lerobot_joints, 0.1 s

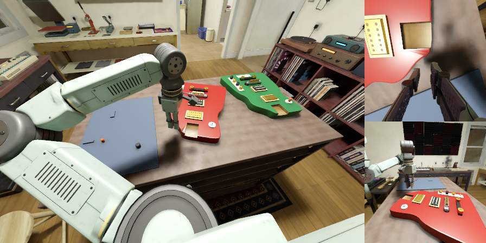R joints -56 104 66 126 64 99 42, 564 -69 90, 0 -1 -100, -88 47 -1, 21. Torso joints 618. Base. Head -14 48. Camera 232 -19 466, 65 -16 -74, -24 -97 0
{"j1.pos": -55.6, "j2.pos": 104.3, "j3.pos": 66.1, "j4.pos": 126.3, "j5.pos": 64.2, "j6.pos": 99.4, "j7.pos": 41.8, "grip.pos": 18, "t1.pos": 617.7, "forward.pos": 0.0, "left.pos": 0.0, "turn_left.pos": 0.0, "pan.pos": -13.9, "tilt.pos": 48.0}

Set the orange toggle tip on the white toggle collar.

{"j1.pos": -64.7, "j2.pos": 104.4, "j3.pos": 66.3, "j4.pos": 126.2, "j5.pos": 64.0, "j6.pos": 99.6, "j7.pos": 51.9, "grip.pos": 18, "t1.pos": 617.8, "forward.pos": 0.0, "left.pos": 0.1, "turn_left.pos": 0.0, "pan.pos": -13.8, "tilt.pos": 48.0}
